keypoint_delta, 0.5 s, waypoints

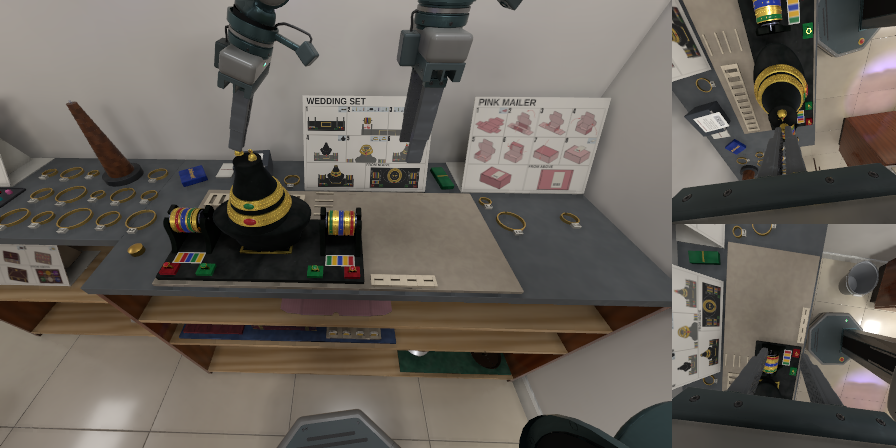R 130 216 402, 0 100 0, -3 0 -100, 60. L -192 236 451, -39 92 1, -2 0 -100, 6. Base. Head -6 46. Camera 550, 0 72 69, 100 0 0

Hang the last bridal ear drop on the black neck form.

R500500501499501499500500498 L500511499500500484501500516 B500500500
